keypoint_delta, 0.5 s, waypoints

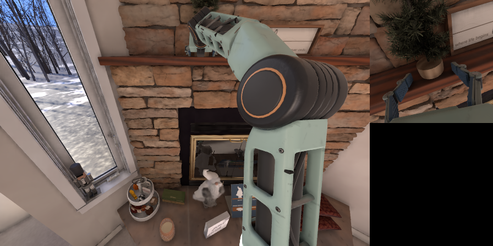R 89 19 752, 13 30 95, 99 0 -14, 115. Base. Head 0 31. Camera 1290, 0 51 86, 100 0 0

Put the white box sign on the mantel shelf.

R491494412500504499500505500 B500500500
